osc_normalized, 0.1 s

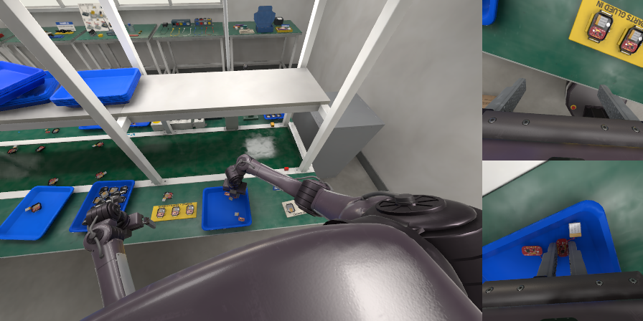R 467 -123 21, -1 0 -100, -56 -83 0, 16. L 420 322 107, 0 0 -100, 0 -100 0, 110. Base. Camera 123 -25 825, 55 -21 -81, -35 -94 0

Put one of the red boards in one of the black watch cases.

[-0.001, -0.005, 0.093, -0.002, 0.001, 0.041, 0.75, 0.000, 0.000, 0.000, 0.000, 0.000, 0.000, -1.00, 0.000, 0.000, 0.000]
